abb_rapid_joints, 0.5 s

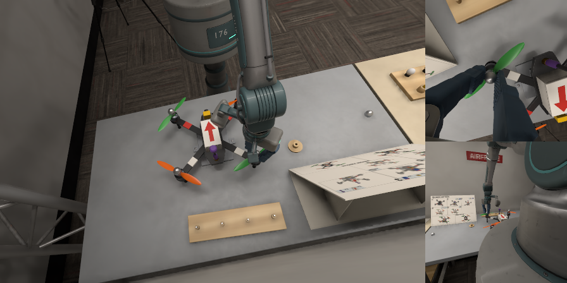R joints 15 61 80 -1 39 -138, 654 -169 113, 0 -1 -100, -83 -56 0, 22. Torso joints 338. Base. Camera 846 -328 684, -45 10 -89, 45 89 -12
MoveAbsJ [15.0,60.7,79.9,-0.5,39.1,-138.4], vmax, fine, tool0;
g_MoveTo 21.8;
Set_torso [338.5];
Set_base [0.0,0.0,0.0];

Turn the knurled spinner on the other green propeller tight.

MoveAbsJ [14.1,60.2,81.2,0.0,37.8,-72.4], vmax, fine, tool0;
g_MoveTo 0.3;
